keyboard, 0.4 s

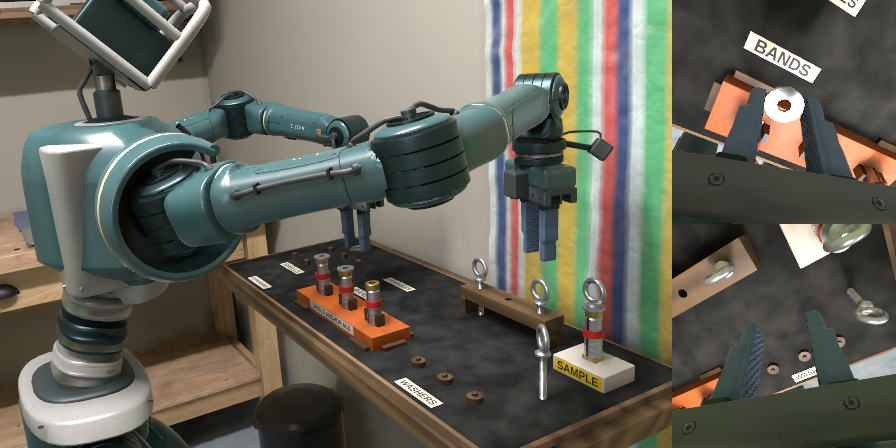R 261 296 908, 0 100 0, 23 0 -97, 34. L 11 365 1234, 0 100 1, 68 0 -73, 29. Base. Camera 484, -2 25 97, 100 8 0

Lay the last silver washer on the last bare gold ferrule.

L> d8 r13 s93 x3
